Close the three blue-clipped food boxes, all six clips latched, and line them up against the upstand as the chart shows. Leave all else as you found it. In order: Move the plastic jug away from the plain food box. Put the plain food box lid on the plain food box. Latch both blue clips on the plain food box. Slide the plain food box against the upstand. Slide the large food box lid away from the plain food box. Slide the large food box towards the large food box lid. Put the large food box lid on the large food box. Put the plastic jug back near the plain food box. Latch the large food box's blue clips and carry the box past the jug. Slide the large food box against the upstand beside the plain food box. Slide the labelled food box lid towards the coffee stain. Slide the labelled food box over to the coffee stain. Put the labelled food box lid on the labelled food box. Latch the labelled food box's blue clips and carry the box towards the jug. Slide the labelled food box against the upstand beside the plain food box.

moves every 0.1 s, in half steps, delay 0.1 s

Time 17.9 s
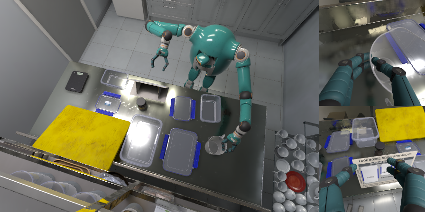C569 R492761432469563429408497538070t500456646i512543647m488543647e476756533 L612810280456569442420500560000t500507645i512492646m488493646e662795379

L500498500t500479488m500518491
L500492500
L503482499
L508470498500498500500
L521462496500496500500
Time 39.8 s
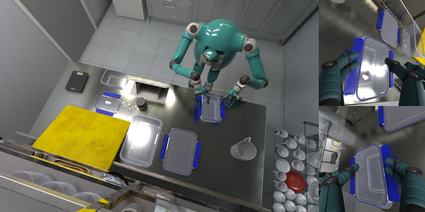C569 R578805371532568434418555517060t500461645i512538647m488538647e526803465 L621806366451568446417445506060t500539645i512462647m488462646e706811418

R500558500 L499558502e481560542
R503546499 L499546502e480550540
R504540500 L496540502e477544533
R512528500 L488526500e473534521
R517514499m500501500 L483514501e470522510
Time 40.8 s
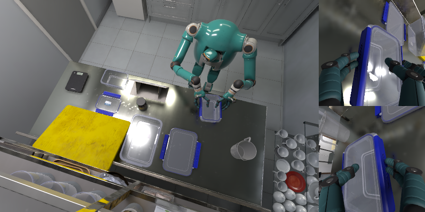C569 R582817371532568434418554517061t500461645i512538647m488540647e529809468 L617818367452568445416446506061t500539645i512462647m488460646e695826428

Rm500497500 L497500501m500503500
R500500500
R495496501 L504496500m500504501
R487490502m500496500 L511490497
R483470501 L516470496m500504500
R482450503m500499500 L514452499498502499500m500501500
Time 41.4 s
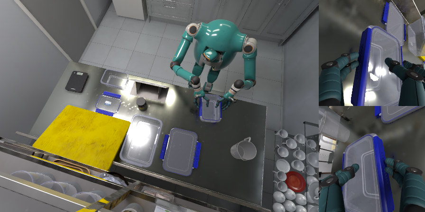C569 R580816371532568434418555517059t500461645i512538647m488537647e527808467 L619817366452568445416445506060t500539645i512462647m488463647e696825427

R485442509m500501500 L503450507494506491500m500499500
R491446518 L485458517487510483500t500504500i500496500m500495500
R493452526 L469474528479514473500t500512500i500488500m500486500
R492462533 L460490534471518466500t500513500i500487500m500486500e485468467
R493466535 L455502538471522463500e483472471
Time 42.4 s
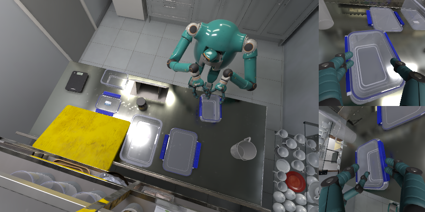C569 R576792385532568434418555516059t500461645i512538647m488537647e520800468 L604810381467563429410501543087t500553645i512449647m488449647e685813412

Re495496501 L489506507494506491500
hold
hold
hold
hold
R500500500 L500510500
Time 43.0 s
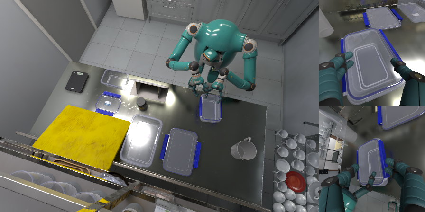C569 R576791387532568434418555516059t500461645i512538647m488537647e519800468 L602811382468562428412508546087t500553645i512449647m488449647e684812411

L500520500
L498530499
L499534497
L498534499
L499530497500498500500
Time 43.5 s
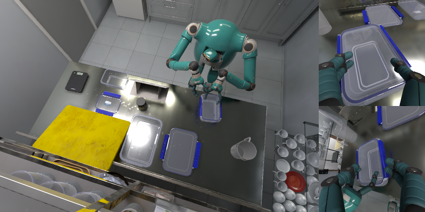C569 R576791387532568434418555516059t500461645i512538647m488537647e519800468 L602817382468561428412508546087t500553645i512449647m488448647e686815414

L499532497
L502528497
L502524497
L502522497t500502501
Lt500503501
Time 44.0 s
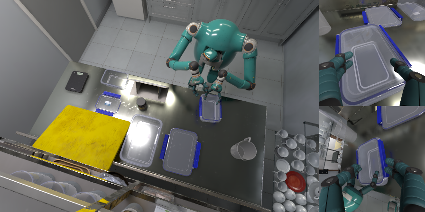C569 R576792387532568434418555517059t500461645i512538647m488537647e519800468 L601817382467560427412508546087t500552645i512449647m488447646e686816415

Lm500502500
hold
Lt500503500
L502520497t500503500
L507520488m500502501
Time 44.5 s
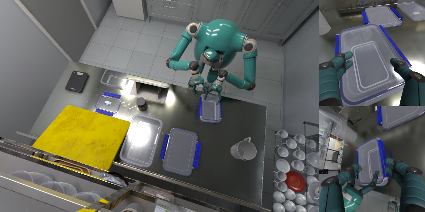C569 R576791387532568434418555516059t500461645i512538647m488537647e519800468 L602817382467560427412508547087t500552646i512449647m488448646e687816415

L515518476t500503500
L525518455504498498500
L539518437
L545518429504500498500t500497501m500498501
L548518429m500496501
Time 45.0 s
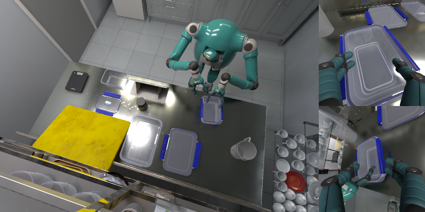C569 R575791387532568434418555516059t500461645i512538647m488537647e519800468 L608817371467561428412508547090t500557645i512449647m488452646e695813415

L547520430t500496501m500495501
L544520436503500499500t500495501m500494501
L536520449t500495500
L525520466504500498500t500495500m500494500
L514520481
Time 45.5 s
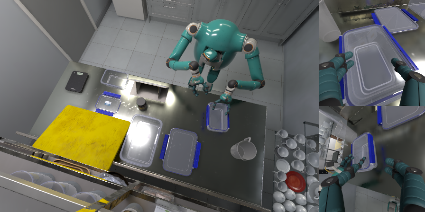C569 R576791387532568434418555516059t500461645i512538647m488537647e519800468 L617817357466561428413508548088t500554646i512449647m488449647e704810416

Lm500495500
Lt500497500m500496500
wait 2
Re476476504
Re456450511
Re451440512
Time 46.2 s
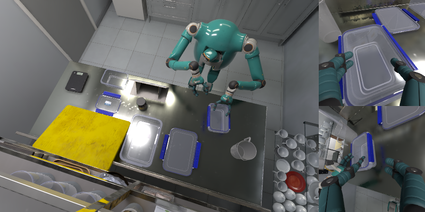C569 R576791387532568434418555516059t500461645i512538647m488538647e514794469 L618817357466561428413508548087t500553645i512449647m488448647e704809416

Re455438512
Re459436513
R499500497e465432511 L505520496
Re472440511
R499502497501500498500 Lm500497500
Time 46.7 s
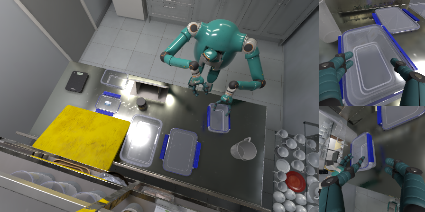C569 R576791387532568434418555516059t500461645i512538647m488538647e504777472 L617817357466560428413508548087t500553645i512449647m488448647e704810416

R499500497
Lm500497500
Lm500497499
Lt500498501
B502501499
B508505497
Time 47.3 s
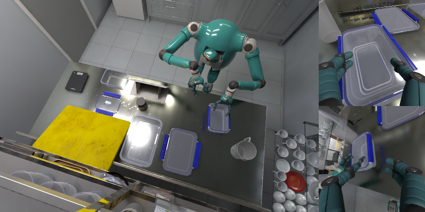C569 R576791387532568434418555516059t500461645i512538647m488538647e504776472 L617817357466560428413508548087t500553645i512449647m488447646e705810416

L506522494m500498500 B518511492
Lt500499500 B530518487
B540524484
Lt500501500m500500501 B547528481
B551530479
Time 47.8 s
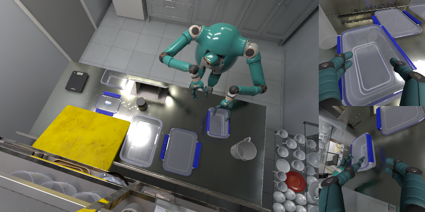C569 R573790372530568432419555520059t500461645i512538647m488538647e504776458 L614817340463560430415507552087t500551645i512449647m488446646e703810392

Lm500501501 B553531478
Lm500501501 B550530479
Lt500501500 B546528481
Lt500502500m500501501 B538523484
B529517488
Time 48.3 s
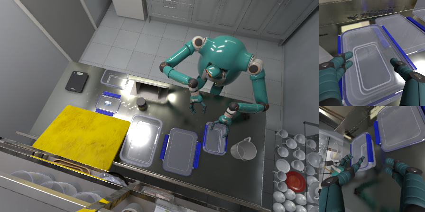C569 R566791344524568431421555526059t500461645i512538647m488538647e504776436 L604817309458560433419508558087t500552645i512449647m488447646e697809355

B518511492
B507505496
Lm500501502
hold
Lm500501501
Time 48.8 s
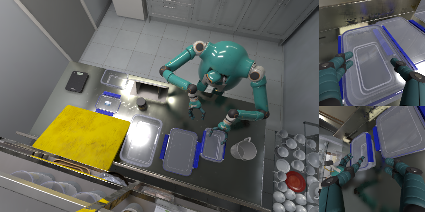C569 R563791338523568430421555528059t500461645i512538647m488538647e504776433 L601817301456560433420508559087t500552645i512449647m488447647e695810348

L502522501
Lt500503501m500502500
Lm500502500
hold
Lt500503500
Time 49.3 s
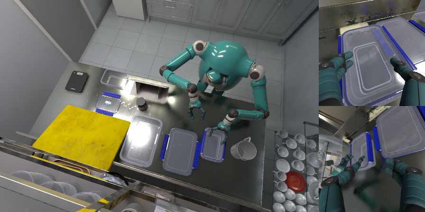C569 R563791338523568430421555528059t500461645i512538647m488538647e504776433 L601817302456560433420508559087t500552646i512449647m488447647e695810349

Lm500502500
L498502496500500500500
L496508484t500503499m500503499
L490512466t500503499
L484514446
L480516425
